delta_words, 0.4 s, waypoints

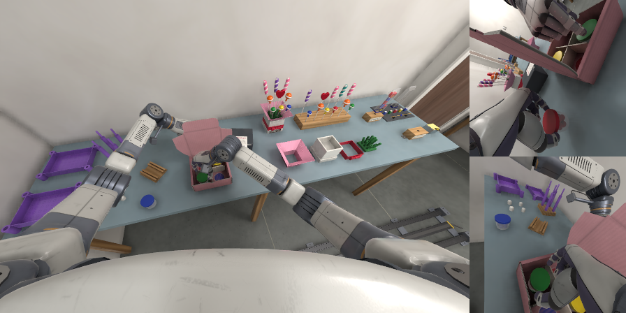R -140 593 340, -12 98 -16, -84 -2 54, 38, tips 15 10 124, 15 83 125, 6 44 74, -10 40 66, -21 39 60. L -223 599 550, 6 93 37, -99 0 15, 30, tips 15 -15 124, 15 -76 125, 7 -44 67, -9 -40 59, -21 -40 53. Base. Head 0 54. Camera 668, 0 81 59, 100 0 0

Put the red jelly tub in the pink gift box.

R right 79 up 44 away 5 tipaway 6 cw 8 tipleft 3 open 1t500500500i500500500m500500500r500500500l500500500 L left 90 up 47 near 47 ccw 12 close 15t501487499i501511498m500499497r499499498l500499498 B500500500 E501500
